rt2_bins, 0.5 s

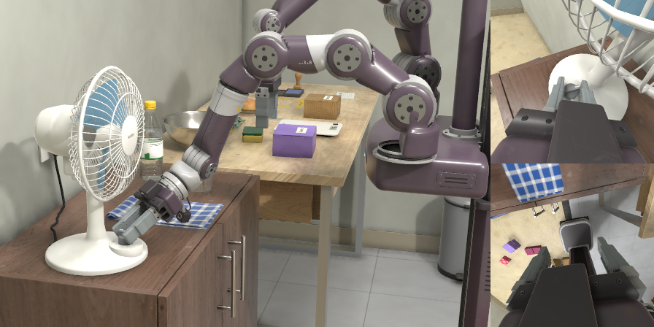R 395 -5 229, 0 0 -100, 0 -100 0, 94. L 606 381 60, 52 66 -54, 79 -61 1, 31. Camera 22 1774 648, 22 -93 -28, -97 -24 1

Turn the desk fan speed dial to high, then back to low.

0 128 128 128 128 128 128 0 129 128 128 129 129 53 203
